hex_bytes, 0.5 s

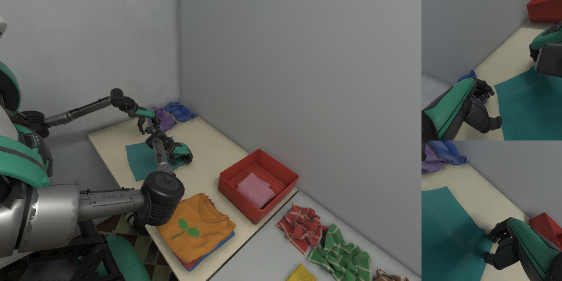R -95 682 668, 2 100 1, 75 -2 67, 29, tips 15 25 124, 21 69 126, 4 69 125, -13 70 122, -28 71 109. L -251 606 792, 2 100 1, -81 2 -58, 51, tips 14 -14 124, 21 -80 125, 4 -81 125, -13 -81 121, -28 -83 110. Base. Camera 707, 5 63 77, 100 -8 0

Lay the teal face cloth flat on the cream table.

80A80C841800800800B3F800800800800800800800800800800800800800800800800800800800800800769800800800800800800800800800800800800800800800800800800
